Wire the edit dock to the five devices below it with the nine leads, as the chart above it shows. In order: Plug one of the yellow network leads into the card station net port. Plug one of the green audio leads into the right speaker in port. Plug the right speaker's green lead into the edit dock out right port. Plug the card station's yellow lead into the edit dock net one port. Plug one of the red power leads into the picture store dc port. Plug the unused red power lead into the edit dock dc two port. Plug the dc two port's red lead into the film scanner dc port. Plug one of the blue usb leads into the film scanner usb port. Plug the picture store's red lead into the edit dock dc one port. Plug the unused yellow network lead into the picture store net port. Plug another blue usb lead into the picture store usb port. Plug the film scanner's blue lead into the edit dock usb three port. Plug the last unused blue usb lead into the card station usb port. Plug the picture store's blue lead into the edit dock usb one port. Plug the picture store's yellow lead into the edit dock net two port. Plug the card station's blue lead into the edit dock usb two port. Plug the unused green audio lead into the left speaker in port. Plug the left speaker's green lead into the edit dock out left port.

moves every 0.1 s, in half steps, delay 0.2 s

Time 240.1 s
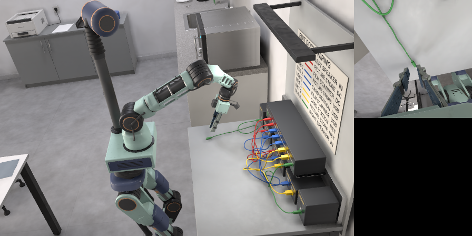C534 R512770622463593496511500401026e501655562

hold
R493522502500496500500
R487542503500492500500
R487550503498492499500
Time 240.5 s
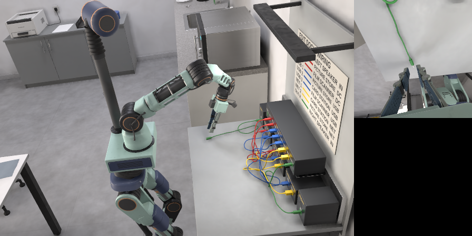C534 R510770621463593492522500402026e501655563

R493546502
R496540502501498498500
R498538499
R500522500
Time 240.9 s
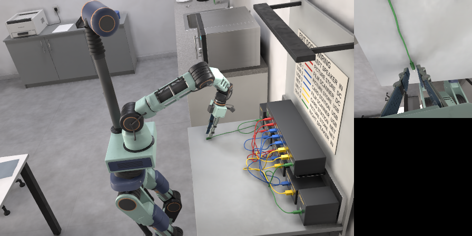C534 R508779622464593489527499404026e504660566

hold
R500506500500500500490
R500506500500500500490
R500506500500500500490
